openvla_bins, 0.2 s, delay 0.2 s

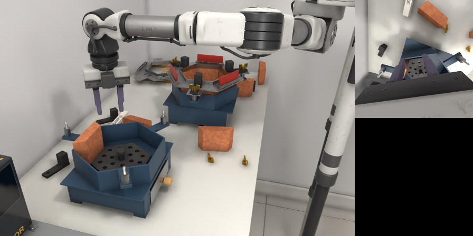R -180 -27 882, 0 87 50, 96 -14 25, 46. Base. Camera 1369, 0 -87 -50

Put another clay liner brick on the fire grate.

143 130 161 129 84 103 106 128 128 128
